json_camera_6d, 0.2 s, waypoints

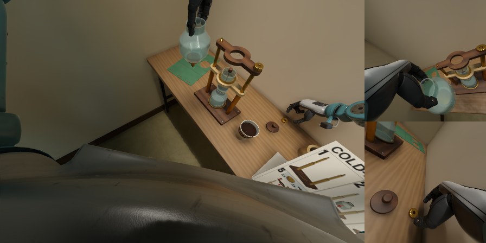R 547 -28 603, 0 43 90, -20 -88 43, 29, tips 15 16 124, 15 77 126, 6 43 74. L 43 -275 341, 0 44 90, -48 79 -38, 49, tips 14 -12 125, 21 -76 126, 4 -77 125. Base. Camera 1349, 0 -44 -90
{"right": {"position": [0.547, -0.028, 0.603], "rotation": [-0.980, 0.178, -0.087, -0.198, -0.883, 0.425], "gripper": 0.029, "thumb": [0.015, 0.016, 0.124], "index": [0.015, 0.077, 0.126], "middle": [0.006, 0.043, 0.074]}, "left": {"position": [0.043, -0.275, 0.341], "rotation": [0.879, 0.429, -0.208, -0.477, 0.791, -0.382], "gripper": 0.049, "thumb": [0.014, -0.012, 0.125], "index": [0.021, -0.076, 0.126], "middle": [0.004, -0.077, 0.125]}, "base": [0.000, 0.000, 0.000]}

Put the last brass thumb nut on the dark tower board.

{"right": {"position": [0.547, -0.028, 0.605], "rotation": [-0.980, 0.179, -0.087, -0.199, -0.883, 0.426], "gripper": 0.029, "thumb": [0.016, 0.016, 0.124], "index": [0.015, 0.077, 0.126], "middle": [0.007, 0.043, 0.074]}, "left": {"position": [0.043, -0.275, 0.340], "rotation": [0.879, 0.429, -0.208, -0.477, 0.791, -0.382], "gripper": 0.034, "thumb": [0.015, -0.032, 0.122], "index": [0.020, -0.063, 0.123], "middle": [0.004, -0.069, 0.123]}, "base": [0.000, 0.000, 0.000]}
